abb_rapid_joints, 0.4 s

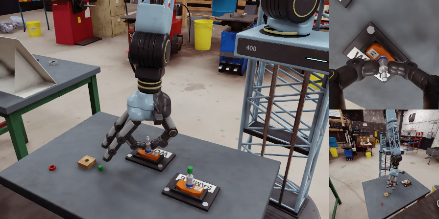R joints 27 42 18 121 -43 20 62, 607 -125 892, 6 -4 -100, 82 -57 7, 9, tips 0 -19 157, 30 112 167, 0 14 159, -30 113 167. Torso joints 597. Camera 1070 360 1353, -66 -60 -46, -66 75 -2
MoveAbsJ [27.4,41.8,18.3,121.1,-43.4,20.1,62.4], vmax, fine, tool0;
g_MoveTo 9.1;
Set_thumb [0.0,-18.8,157.4];
Set_index [30.3,112.0,167.1];
Set_middle [0.0,13.6,159.1];
Set_ring [-30.3,112.7,166.5];
Set_torso [597.1];

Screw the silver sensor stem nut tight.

MoveAbsJ [15.7,41.1,5.5,119.4,-23.3,20.1,99.8], vmax, fine, tool0;
g_MoveTo 0.0;
Set_thumb [0.0,-7.0,151.5];
Set_index [30.3,98.5,174.5];
Set_middle [0.0,-3.3,150.0];
Set_ring [-30.3,99.5,174.7];
Set_torso [598.0];
